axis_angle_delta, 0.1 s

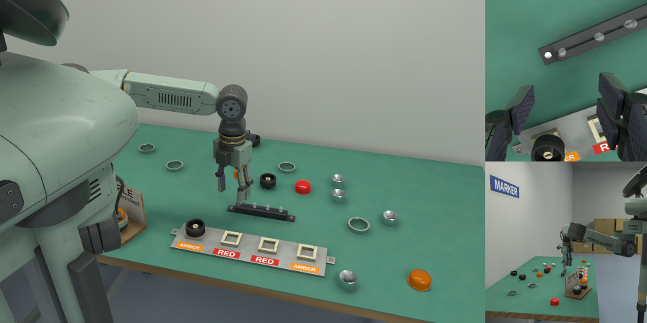R 638 -52 90, 0 0 -100, -13 -99 0, 60. Base. Camera -114 -499 716, 74 41 -52, 49 -87 1

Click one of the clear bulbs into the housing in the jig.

position: 1.9 -0.7 -0.5; rotation: -0.01 0.00 1.00 18.4
